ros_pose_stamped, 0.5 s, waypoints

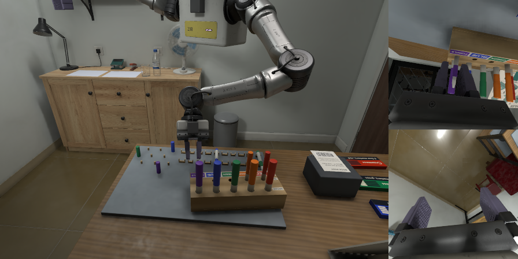R 565 -312 1305, 0 0 -100, 0 100 0, 94. L 525 397 901, 42 47 -78, -74 68 0, 21. Camera 911 791 1279, -62 -63 -47, -71 70 0
right_pose: {position: {x: 0.5649, y: -0.3123, z: 1.3050}, orientation: {x: 0.000, y: 1.000, z: 0.000, w: 0.000}}
right_gripper: {position: 0.0940}
left_pose: {position: {x: 0.5254, y: 0.3969, z: 0.9011}, orientation: {x: -0.379, y: 0.863, z: 0.136, w: 0.306}}
left_gripper: {position: 0.0212}

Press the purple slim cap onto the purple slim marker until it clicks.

right_pose: {position: {x: 0.5653, y: -0.3126, z: 1.3054}, orientation: {x: -0.001, y: 1.000, z: 0.000, w: 0.000}}
left_pose: {position: {x: 0.5638, y: 0.2910, z: 0.8745}, orientation: {x: -0.403, y: 0.914, z: 0.018, w: 0.040}}
left_gripper: {position: 0.0299}
